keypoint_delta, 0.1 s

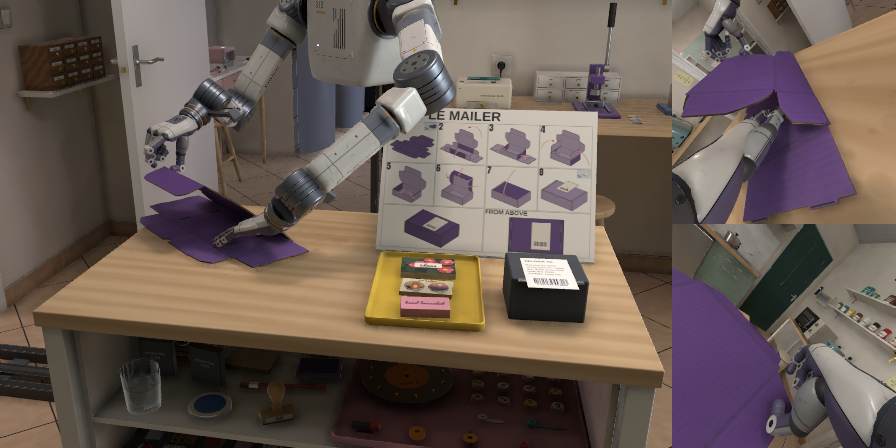R -394 425 1509, -30 91 -28, -52 -40 -76, 26, tips 18 18 106, 16 75 107, 6 44 75, -10 40 66, -22 39 60. L -164 566 1306, -14 99 5, 74 14 -66, 29, tips 55 -104 74, 27 -143 97, 4 -154 101, -18 -145 98, -39 -119 90. Base. Camera 541, 0 34 94, 100 1 0

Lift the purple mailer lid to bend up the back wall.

R501501500497497496502501503t500500500i500500500m500500500r500500500l500500500 L500509501499497503521505484t500500500i500502503m503517516r500500500l499497496 B500500500
